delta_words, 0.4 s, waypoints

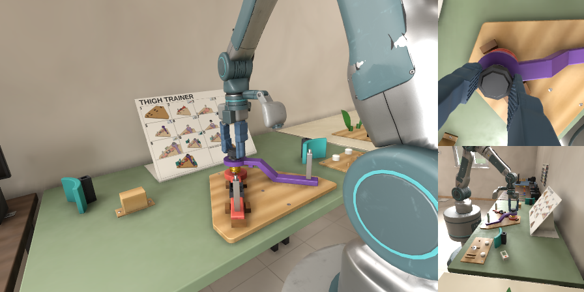R 45 226 648, 0 100 0, 68 0 -73, 41. Base. Camera 321, -2 29 96, 100 7 0

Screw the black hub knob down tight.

R left 19 near 5 cw 52 tipleft 1 close 10 B500500500
